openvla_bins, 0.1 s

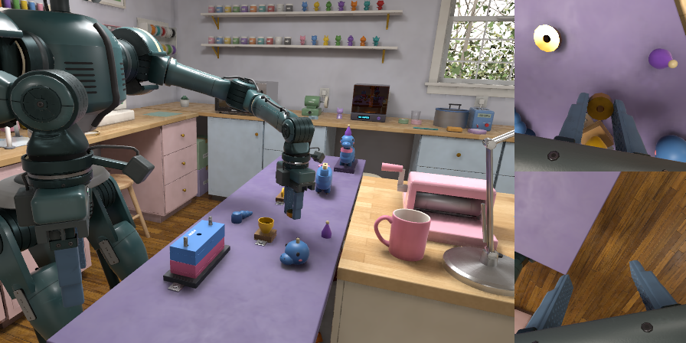R -220 126 437, -2 96 28, 39 27 -88, 70. L 89 101 920, -3 96 29, 44 27 -85, 29. Base. Camera 1212, 3 -96 -29

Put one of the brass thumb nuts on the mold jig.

128 128 128 128 128 128 162 116 126 115 128 123 127 48 128 128 128
